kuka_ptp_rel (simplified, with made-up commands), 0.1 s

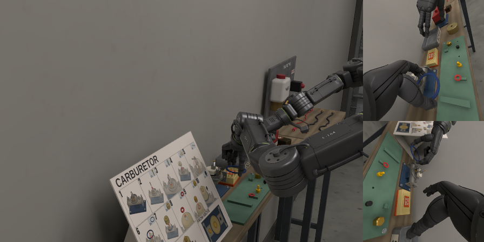R joints 84 64 -109 123 27 -34 28, 505 -181 134, 44 -13 -89, 53 84 14, 81, tips 12 -11 103, 20 89 104, 5 89 105, -9 34 55, -18 33 50. L joints 55 34 -67 103 55 -60 12, 512 27 111, 1 -2 -100, -62 78 -2, 61, tips 13 -4 105, 19 -78 106, 6 -77 105, -8 -34 51, -18 -34 46. Torso joints 856. Base. Camera 95 1419 661, 39 -88 -27, -91 -42 5

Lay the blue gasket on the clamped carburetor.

L: PTP_REL {A1 1.16, A2 -2.56, A3 0.13, A4 -4.70, A5 0.43, A6 0.35, A7 -1.25}
L: GRIP(45.8)
